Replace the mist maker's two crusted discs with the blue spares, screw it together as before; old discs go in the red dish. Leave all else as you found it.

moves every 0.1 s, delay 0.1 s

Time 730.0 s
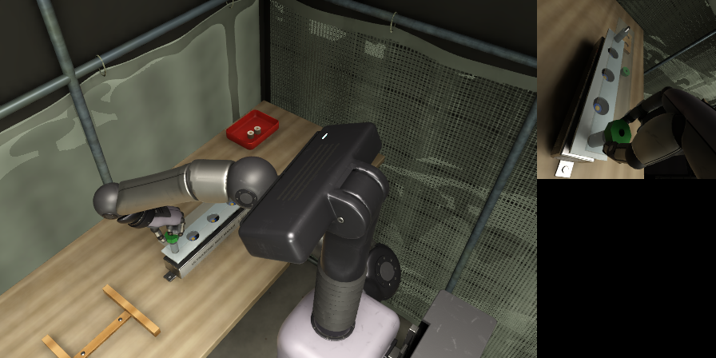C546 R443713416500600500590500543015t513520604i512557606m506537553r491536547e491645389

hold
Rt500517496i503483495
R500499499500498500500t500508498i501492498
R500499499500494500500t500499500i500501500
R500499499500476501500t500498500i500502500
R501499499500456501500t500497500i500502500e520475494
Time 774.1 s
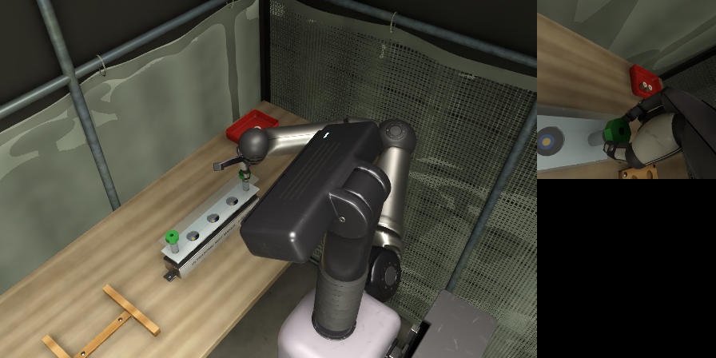C546 R483713465500600499491501600015t513521604i513558605m505538553r492535548e561659434

R500498499501569500500
R500499498501569500500
R500499498501569499500e439488485
R500499498501569499500e438487478
R500499499501569499500e439490474
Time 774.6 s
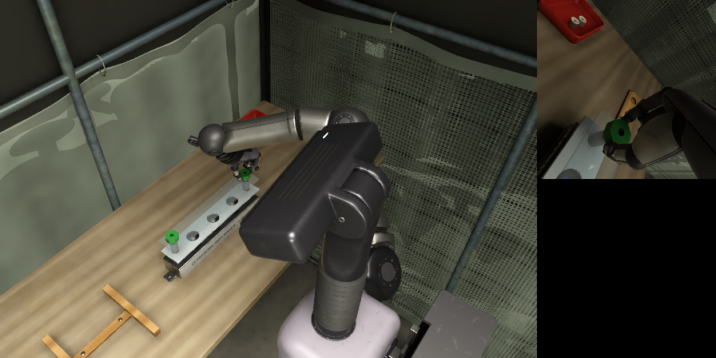C546 R483713465500600499578501562016t512520604i513557605m505538553r492536547e536650431

R500499499501566500500e445498476
R499498499501549501500
hold
hold
hold
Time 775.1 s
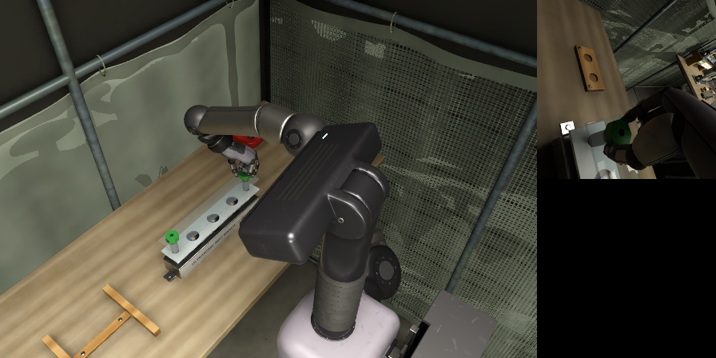C546 R483713465500600500599500487016t511520604i513557605m505538553r492536547e516648424

hold
hold
R499498499500499500500t502510498i501491498e496497496
R499498499500495500500t500501500i500499500e495494492
R500499499500477500500t500499500i500501500e500484487
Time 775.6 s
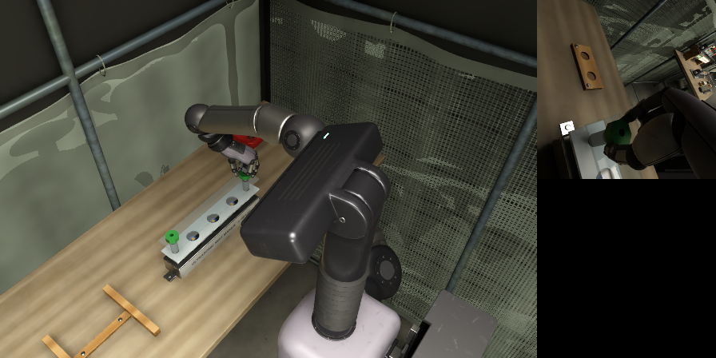C546 R483713465500600500599500486016t511520604i513558605m505538553r492536547e516648423

R500499499500456500500t500497500i500502500
R501499499501441500500t500496500i501503500e524470485
R501498498501434500500t500493500i500507500m500499502r500499502
R500499498500432500500t501495500m500499505r500499504e544476493
R500499498500431499500m500498506r500499505e552483500
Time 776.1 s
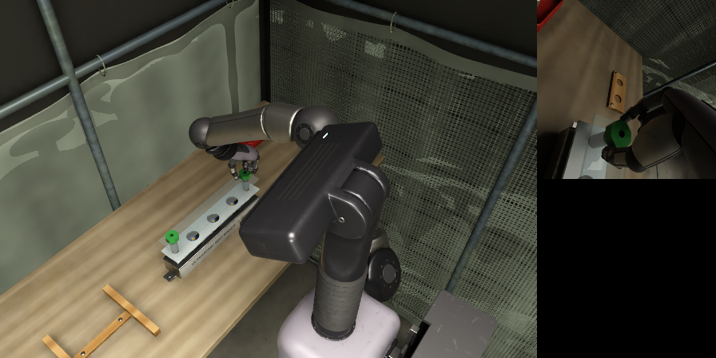C546 R483713466499600500587500550024t511514604i513564606m505538554r492535548e521639418

R499499498500431499500m500499506r500499505
R499499498500431500500m500500505r500499504e563497507
R499499497500432500500
R499499497500432500500r500500502e569516513
R499499498501433500500m500500501
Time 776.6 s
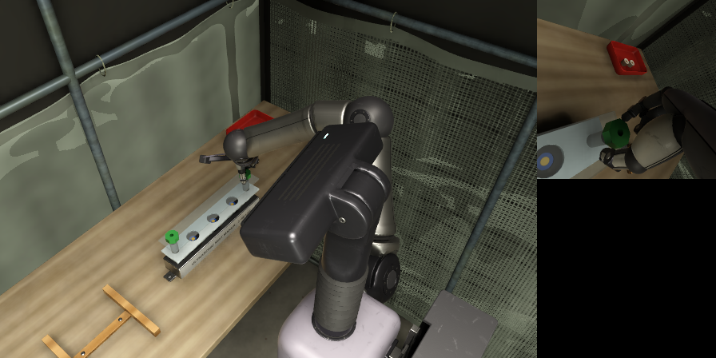C546 R483712466500600499507501600027t512512604i512566606m505537561r492533555e544635419

R499499498501434500500e567543522
R499499499501437501500e564564529
R499500499501440501500e554578531
R499500499501441500500e537583529
R500500500501440500500e519570522
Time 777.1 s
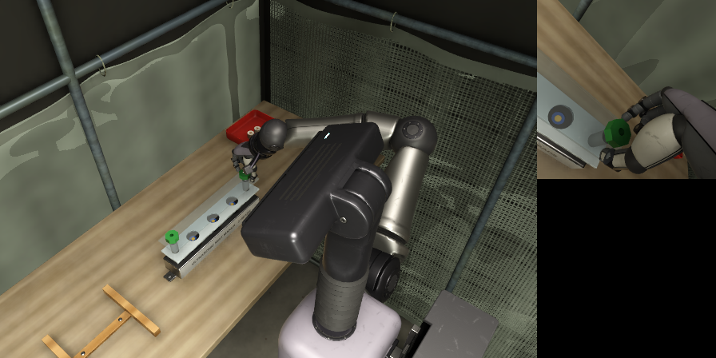C546 R483712465500600500426500567027t512512604i512566606m505536562r492534555e570654428

R501500500500437500500
R502500501500434500500
R501499500501432501500
R499498499501431502500
R498498499500430502500e450492513
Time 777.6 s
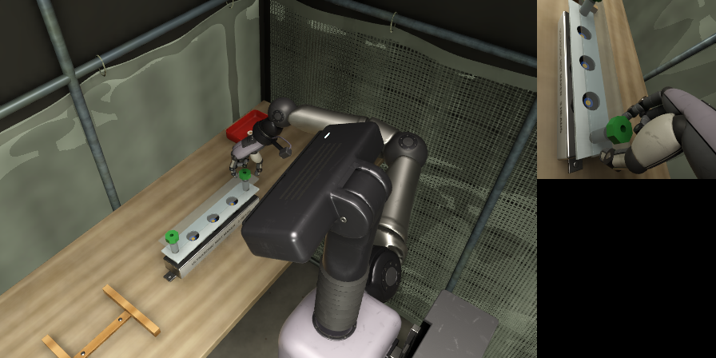C546 R484713466502600500401502483027t512512604i512566606m505536562r492534555e571670435

R497498498500430501500
R497499498499430501500
R497499498499430501500
R498499498499439501500
R499499498499459501500
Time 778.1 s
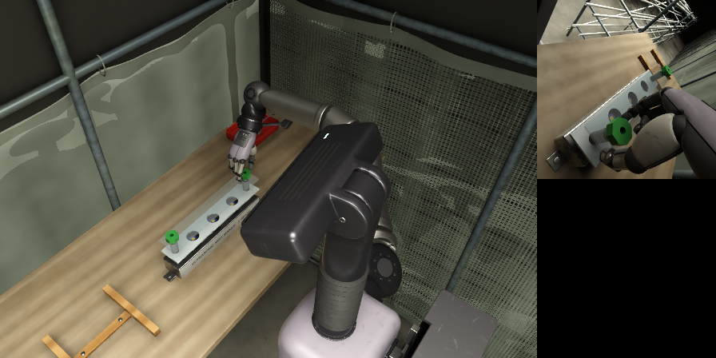C546 R483713466501600501459501409027t512512604i512566606m505536562r492534555e547667439

hold
hold
hold
hold
Rt501503501i500497500
R500499498501505500500t500511501i500489500
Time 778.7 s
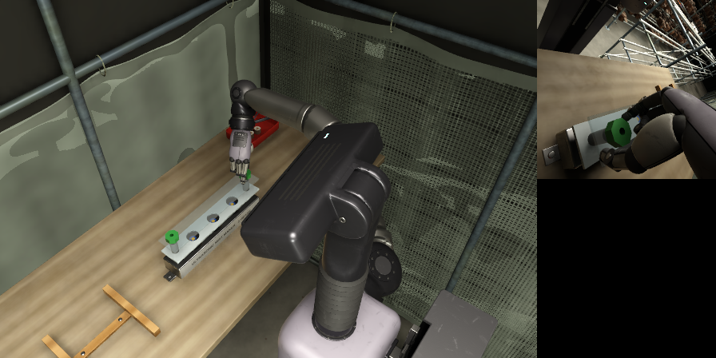C546 R483713466500600500484500401027t512512604i512566606m505536562r492534555e537667439

R500499498501524500500t500512500i500487500
R501499499501544500500t500513500i501486500
R501499499500559500500t501503499i501495499e559503499
R501499499499566500500t502509497i502489496m500500498r500500498
R500500499499569501500t503515495i502482494m500500497
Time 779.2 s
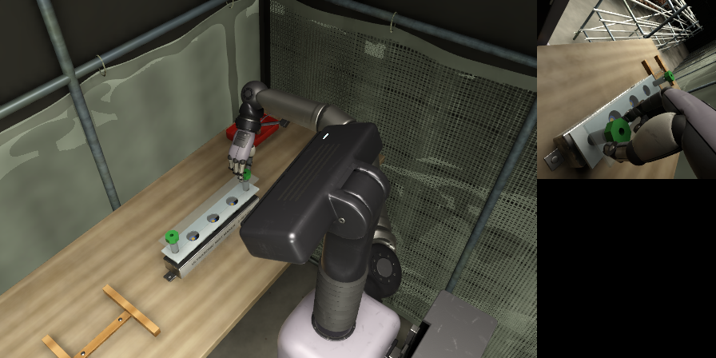C546 R483712465500600501449501414015t511520606i512560607m505536562r492534555e548666439

R500499499500569501500t503516495i502480494r500500497
R500498498500569502500m500500497
R500499498500569502500t502514496i503481495m500500497r500500498
R499499498500567502500r500500498e530511490
R499499498501565502500m500500497r500500498e516514496
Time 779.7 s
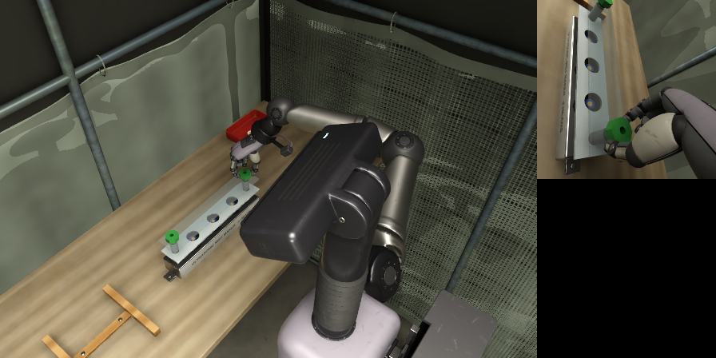C546 R483713465502600500400502494014t513522604i512560606m505537558r492534552e571670434

R499498499501565501500e505508500
R499498499501567501500i502480494m500500498r500500498
R499498500501569501500i502481494m500500498r500500498e478476503
R499498500502569501500
R500498500502570500500
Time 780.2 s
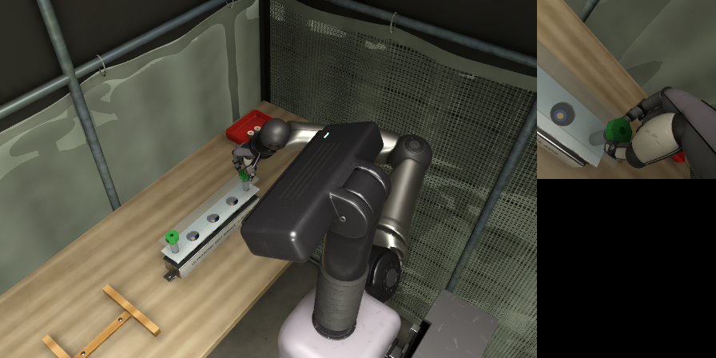C546 R483713465501600499436502577014t512522604i512559605m505537554r492534549e572669434

R500498499502570500500t501513496i503484495m500501499r500501499
R500498499502570500500t500508498i502489497
R500498499502569500500t500506499i502492499
R500498499501569500500r500501499
R500498499501569500500i500493499
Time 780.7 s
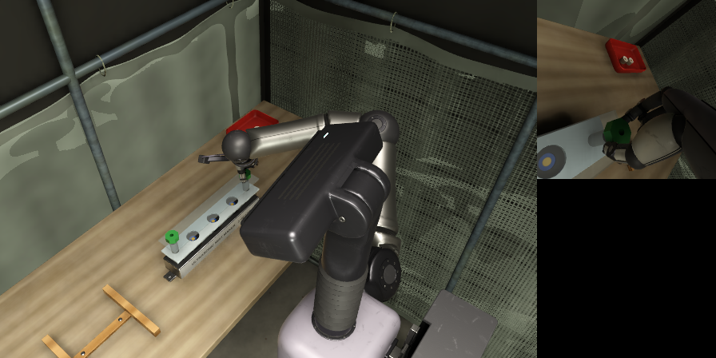C546 R483713465500600499529501596016t513519604i513558605m505538553r492535548e551653433

R500499498501568500500t501509498i500493498e442493489
R500499498501568499500e441491482
R500499498501568499500e441492478
R499499499501567500500t502511498i501492498e444497478
R499498499501551501500t502513498i501491498
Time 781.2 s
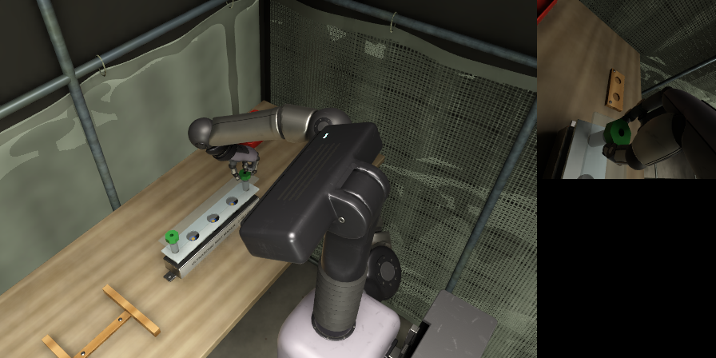C546 R483713465501600500595499530017t512518604i513557605m505538553r492535547e526648428

R499498499501530501500t502515497i501489497r500501500e478502491
Rt503513497i501489497
R500498499t503508498i501493498
hold
hold
